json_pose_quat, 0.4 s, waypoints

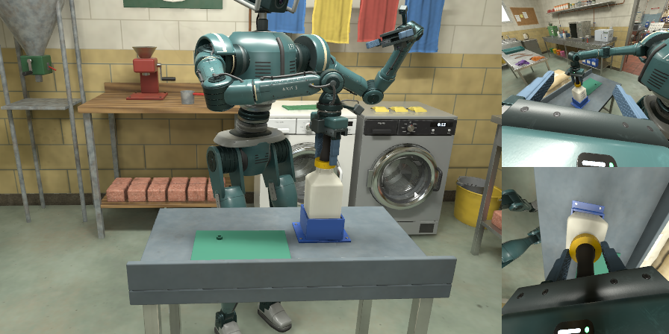R 528 -118 233, 0 0 -100, 99 -12 0, 56. L 360 273 540, 22 -96 -14, -94 -17 -29, 110. Base. Camera 1321 -881 567, -79 52 -32, 54 84 1
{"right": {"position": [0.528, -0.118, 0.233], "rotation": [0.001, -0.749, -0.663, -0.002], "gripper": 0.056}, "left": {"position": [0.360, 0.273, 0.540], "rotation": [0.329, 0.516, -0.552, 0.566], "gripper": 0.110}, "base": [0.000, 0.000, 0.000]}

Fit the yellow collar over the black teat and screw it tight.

{"right": {"position": [0.528, -0.118, 0.232], "rotation": [-0.001, -0.835, -0.550, 0.003], "gripper": 0.045}, "left": {"position": [0.360, 0.272, 0.540]}}
